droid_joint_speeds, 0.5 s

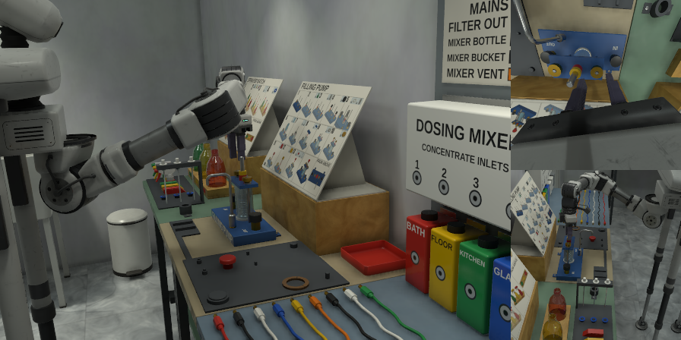R joints 25 112 -80 95 -67 97 58, 687 223 205, 1 0 -100, -27 96 0, 36. Torso joints 549. Base. Camera 316 -1134 485, 29 93 -23, 95 -31 -5

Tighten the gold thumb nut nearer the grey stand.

[0.29, -0.10, 0.25, 0.11, -0.03, 0.21, -1.14, 0.67, 0.000, 0.000, 0.000, 0.000]
